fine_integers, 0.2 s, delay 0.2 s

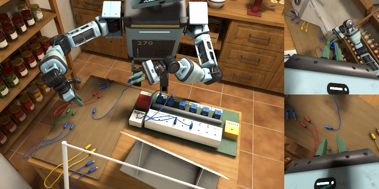R 531 -390 123, -11 40 -91, 92 39 6, 31. L 505 -120 257, 34 -92 -19, -74 -39 55, 13. Base. Camera 1311 -75 1023, -68 0 -73, 0 100 1
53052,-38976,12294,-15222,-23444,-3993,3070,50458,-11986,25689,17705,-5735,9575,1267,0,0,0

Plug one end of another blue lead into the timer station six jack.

53851,-41512,9552,-14193,-24477,-2625,3070,50456,-11989,25685,17704,-5730,9577,8,0,-5,-4
